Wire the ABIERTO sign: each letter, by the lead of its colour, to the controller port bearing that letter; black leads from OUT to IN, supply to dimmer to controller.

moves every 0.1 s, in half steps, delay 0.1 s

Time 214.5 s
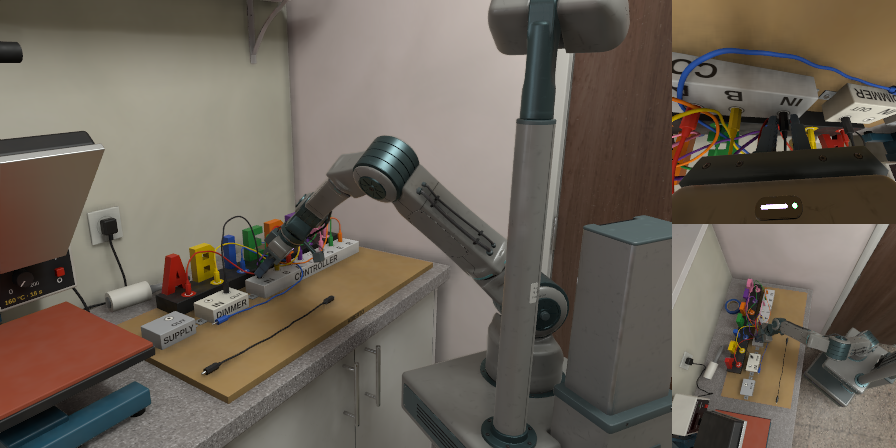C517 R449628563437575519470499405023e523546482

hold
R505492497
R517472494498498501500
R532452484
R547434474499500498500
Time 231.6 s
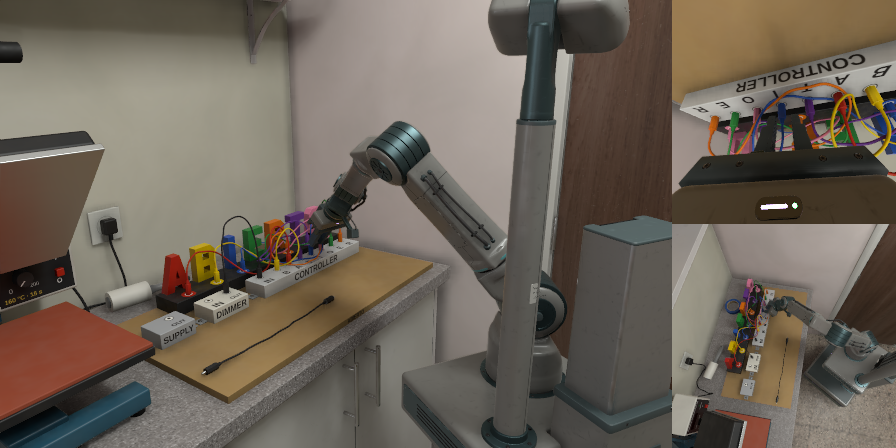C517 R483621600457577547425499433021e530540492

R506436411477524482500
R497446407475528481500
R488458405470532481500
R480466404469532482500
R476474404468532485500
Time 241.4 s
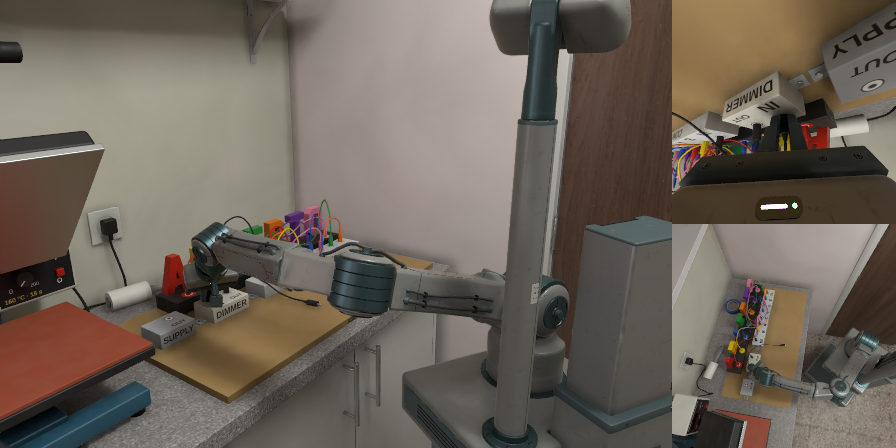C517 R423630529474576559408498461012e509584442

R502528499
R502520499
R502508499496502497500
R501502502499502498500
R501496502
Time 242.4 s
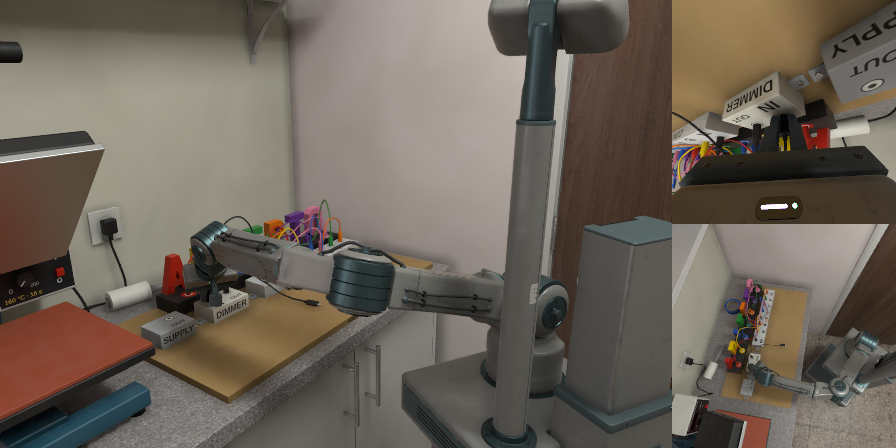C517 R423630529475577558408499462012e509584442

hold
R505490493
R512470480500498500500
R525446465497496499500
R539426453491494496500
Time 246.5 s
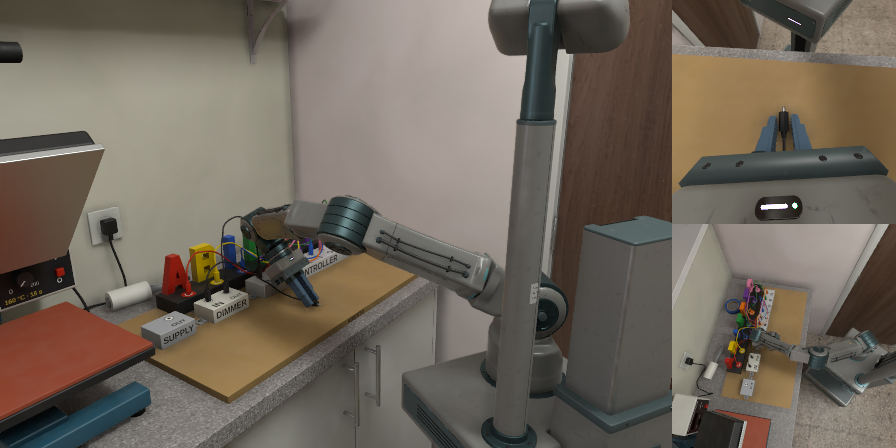C517 R484639539555578472456499410013e505574487

hold
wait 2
R500476500501500502500
R498448496503500505500
R489424488508500516500
R477414476514502527500e541422461
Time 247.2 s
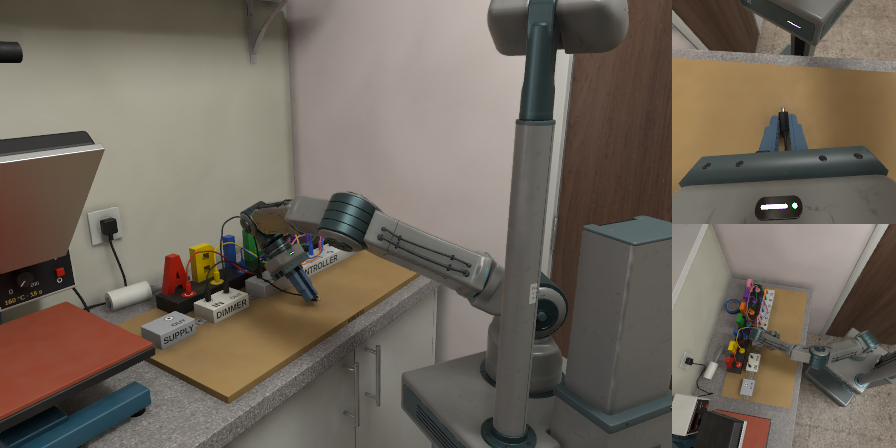C517 R484635539554579472456499410013e506571487

R462420465519502537500
R450436460522500543500
R438450453523500545500
R430460450523500545500
R426466448523500545500
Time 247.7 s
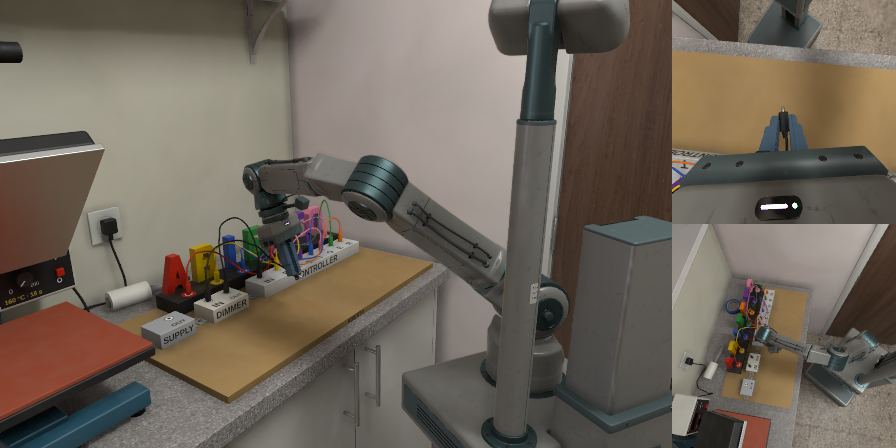C517 R474616530527595485455499411013e518552472

R421470446521500545500
R417472448520500544500
R416474449522500543500
R412476451522500543500
R411478453522500543500
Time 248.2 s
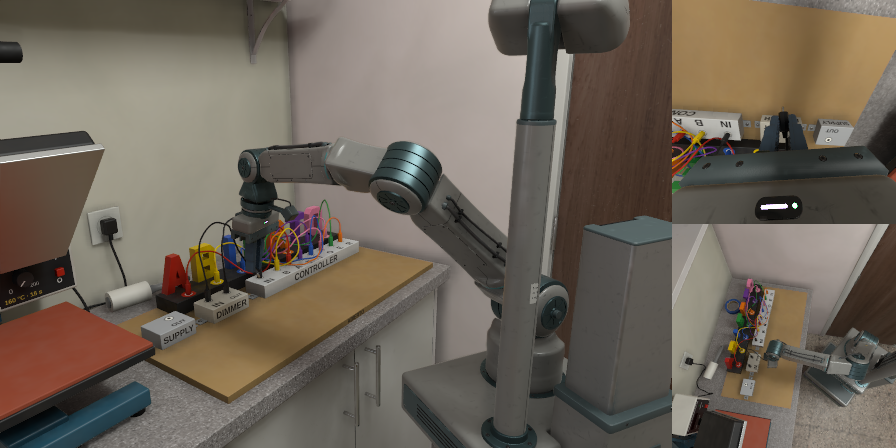C517 R451607515483598507455499411013e529545454

R406478461522500543500
R403478469522500543500
R400482479522500543500
R397492492521500541500
R403518507519498537500
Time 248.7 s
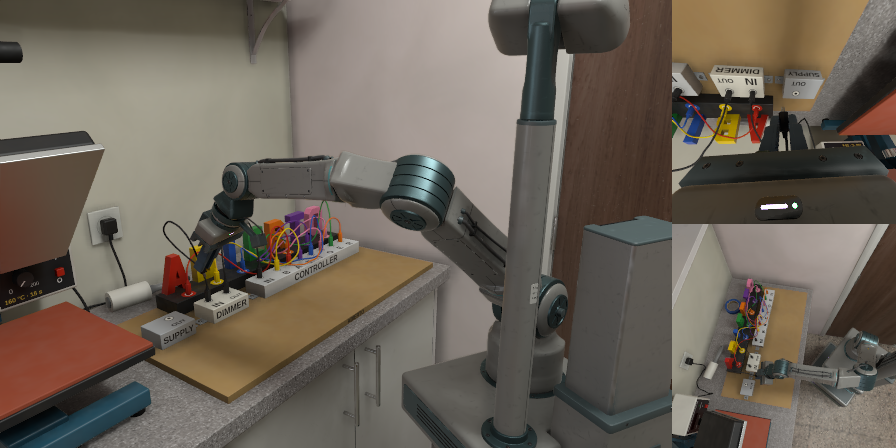C517 R425601505447581526454499411013e531549442

R415548519516498532500
R444572517510500520500
R473584509505500509500
R493578504
R502562504
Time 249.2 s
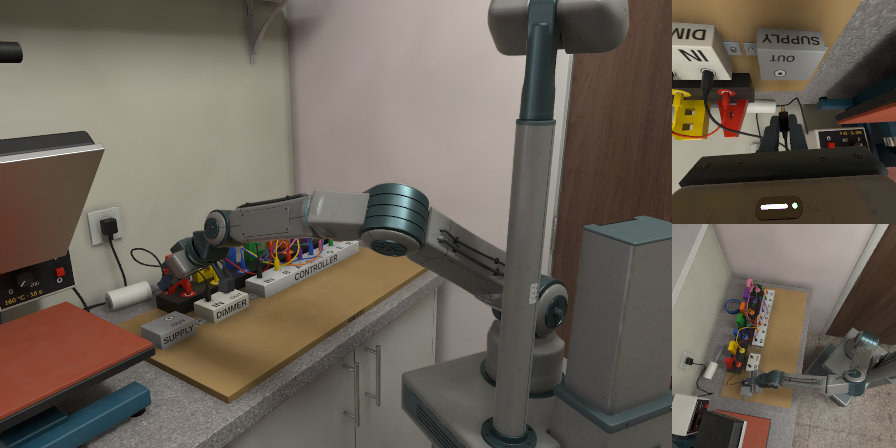C517 R406614507430563534455498411013e522559443

R501544502500500500500
R500528500
R501514502
hold
hold
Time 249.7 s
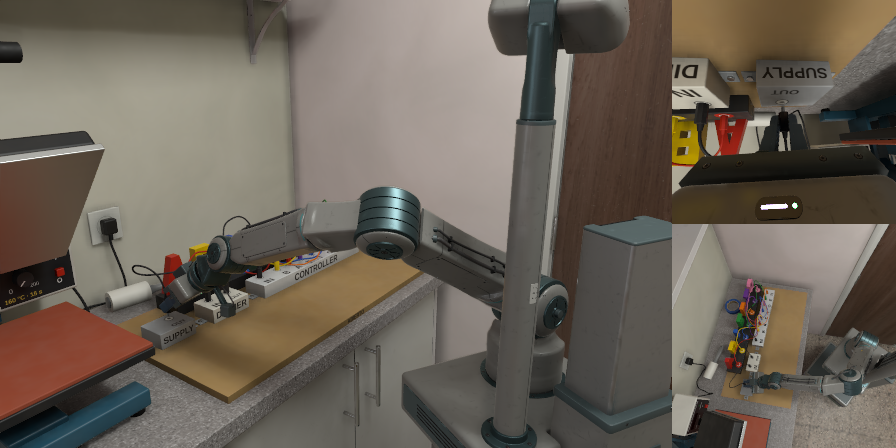C517 R406624508430562535454499411013e520560444

hold
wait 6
R501504497
R501508497
R500510500
R501510502
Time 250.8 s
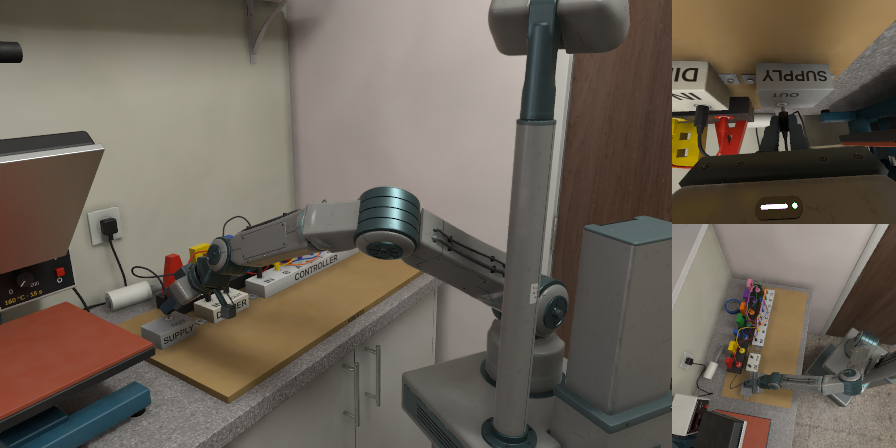C517 R407625507430562535455498411013e520560444

R501516502499500498500
R502524499
R502524499498500496500
hold
hold
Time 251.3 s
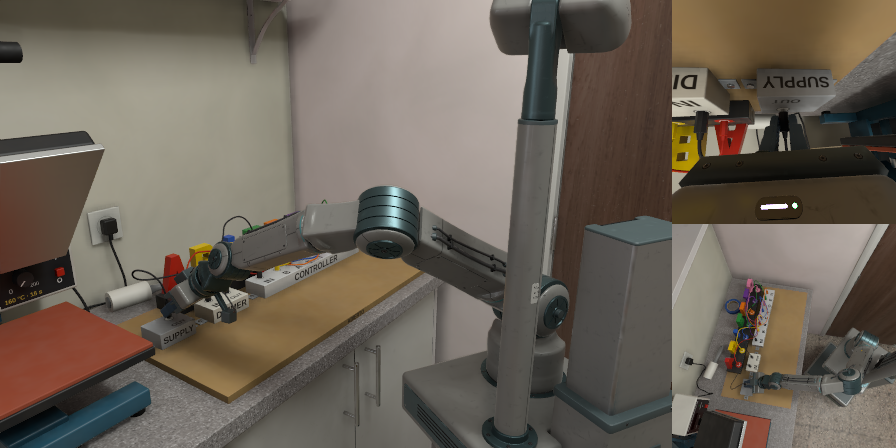C517 R407627507429562535454498411013e519560445

R499520498498500496500
hold
R500528500
R500536500496500493500
R502540499
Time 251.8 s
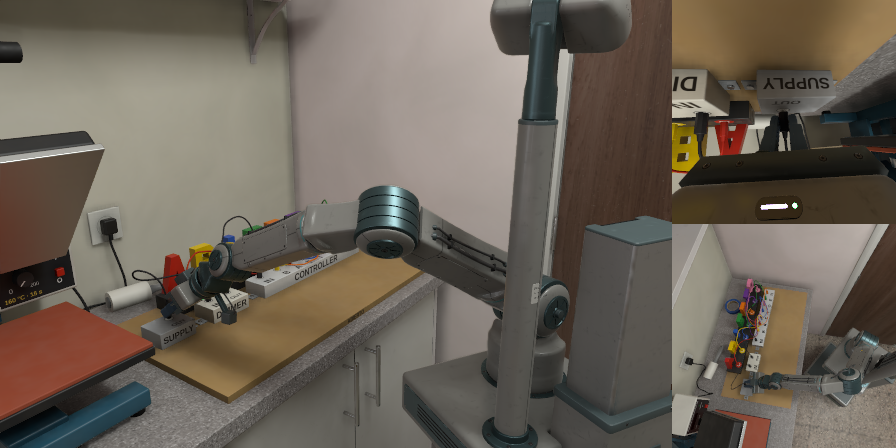C517 R407628508429561535454498411013e519560446

R501536497
hold
hold
R499524498
R499512498497498495500
R499506498498498496500
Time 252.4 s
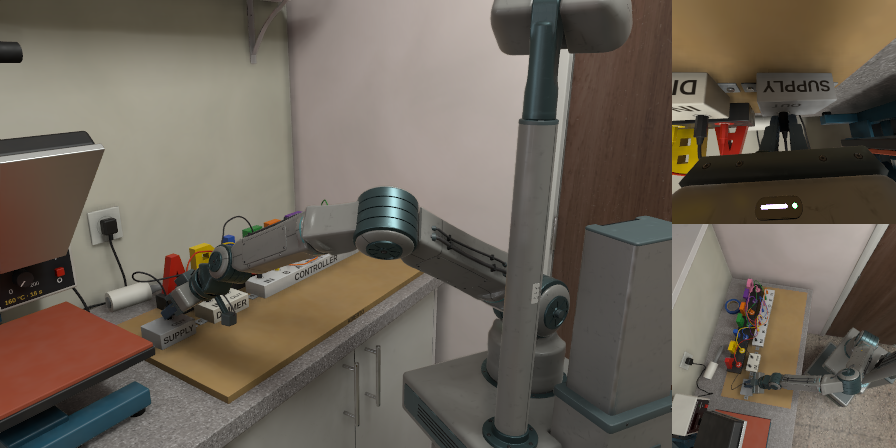C517 R407628508430562535454498411013e519561445

R499500498499500498500
R500498500
hold
hold
R500498500500498500510
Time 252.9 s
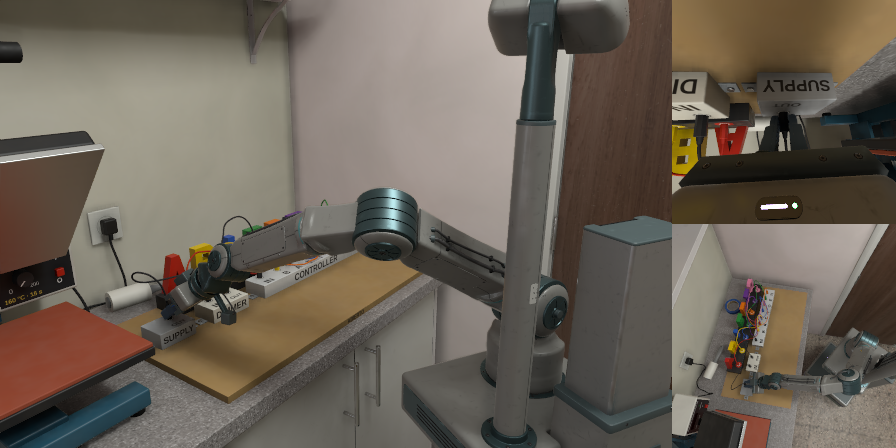C517 R407628508430562535454498411013e519561445

R499498498500498500508
R500498500500500500500
hold
R509494495
R525480487
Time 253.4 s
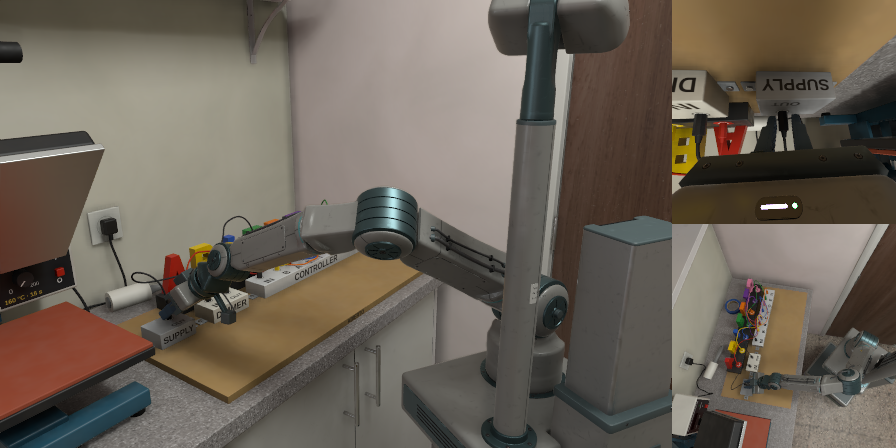C517 R407628507430562535455499411021e519561445

R545460479
R563442470
R576434468498500496500
R583430469496500493500
R567444477496502493500e565460474
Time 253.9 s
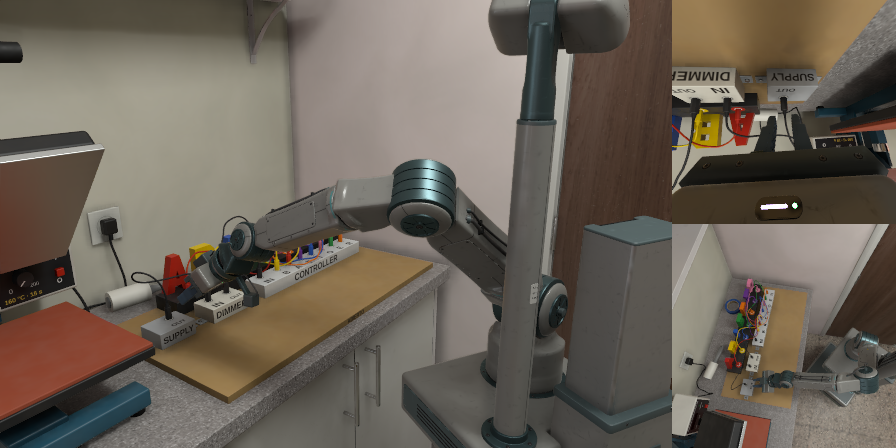C517 R422615500431564534455499411021e532549439

R533472490e536468504
R506496499e514474527
Re507476532
Re507480530
Re506482529
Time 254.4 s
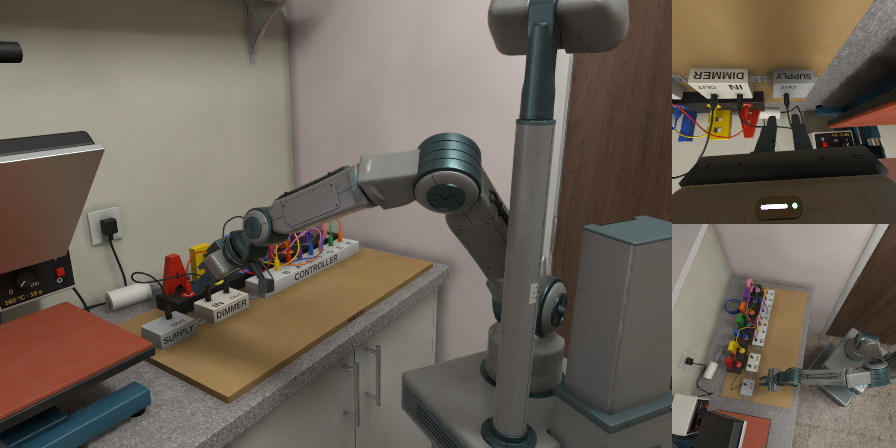C517 R428609498433566534454499411021e542540441

R504498500499500498516e508482525
R535472493496498493500e535472511
R565446487493500486500e564462501
R555454490495500489500e552466509
R523484497e524478521
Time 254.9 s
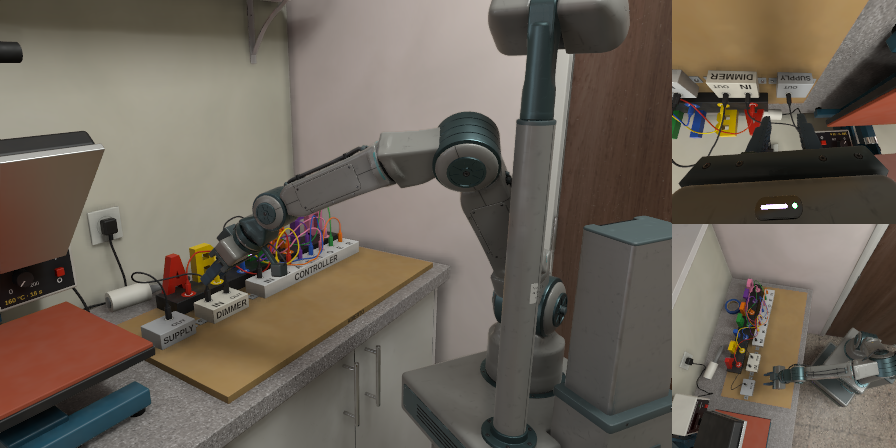C517 R437602496436571531455498411037e550533446

Re507486528
Re504488529
R500498500500500500515e504488529
R521482501496500493500
R555456499491500482512
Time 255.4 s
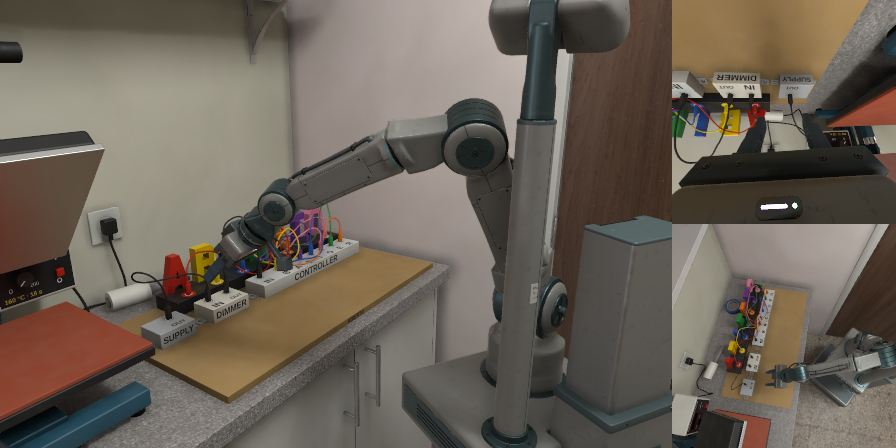C517 R438601496438572531455499411052e553529453

R575444498488500477500
R568450501488500477506
R548464502489500479500
R533474503492500484500
R521486503495500491500
